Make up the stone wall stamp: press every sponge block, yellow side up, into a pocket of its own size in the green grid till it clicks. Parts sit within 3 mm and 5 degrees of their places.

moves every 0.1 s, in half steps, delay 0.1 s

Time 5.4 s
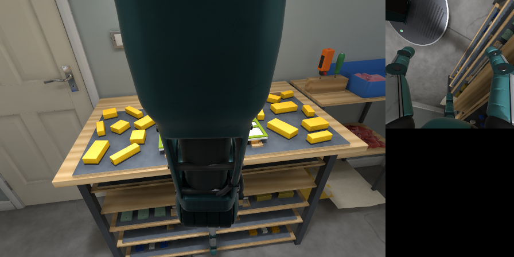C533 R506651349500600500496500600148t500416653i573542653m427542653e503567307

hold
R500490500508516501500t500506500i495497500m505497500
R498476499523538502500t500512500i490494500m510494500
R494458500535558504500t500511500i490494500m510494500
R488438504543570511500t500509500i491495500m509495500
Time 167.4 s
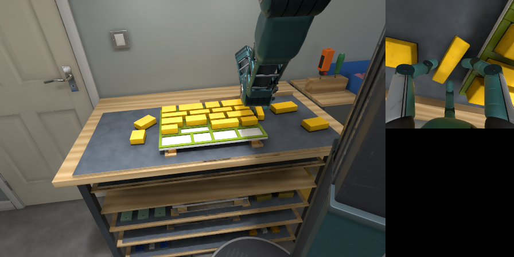C533 R568619470500600500401500510056t500463653i532518652m468518652e546571407

Rt500506500i496498501m505497500
Rt500512500i491495500m509495500
Rt500512500i490494500m510494500
Rt500513500i489494500m510494500
Rt500500499i489494500m499501500
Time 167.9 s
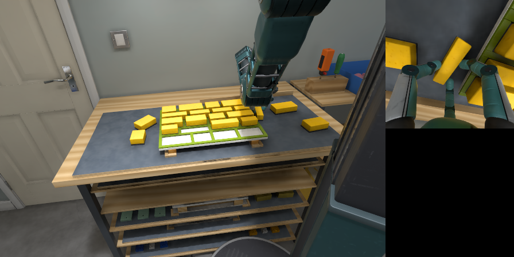C533 R568619470500600500401500510041t500472654i526515653m475515653e546571407

Rt500505498i496498498m504498498
Rt500509496i493496496m509495496
hold
Ri493496497m507496498
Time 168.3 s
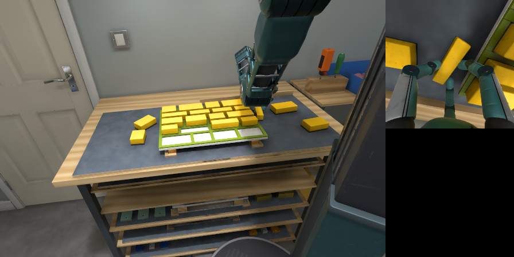C533 R568619470500600500401500510039t500471654i524514653m477513652e546571406

Ri493496497m506497498
R497480497502498501500
R491446495506496500500
R478420485510490497500
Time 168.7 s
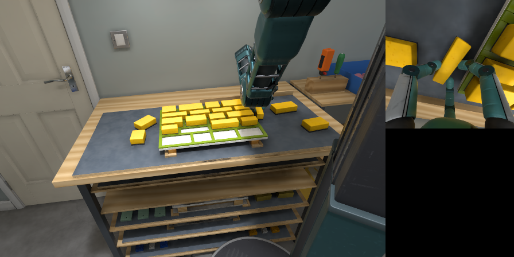C533 R567614469500600502400500509038t500471653i523514653m477513652e546572405

R455408471514480497500
R431424456513464498500
R410454444509448499500
R398482435505436498500
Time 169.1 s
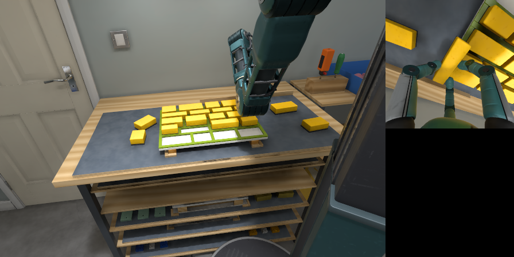C533 R554599461500599511401502484038t500471653i523514653m477513652e540577396

R394496434501430496500
R392502435499424496500
R393502436501420496500
R392502433504418495500
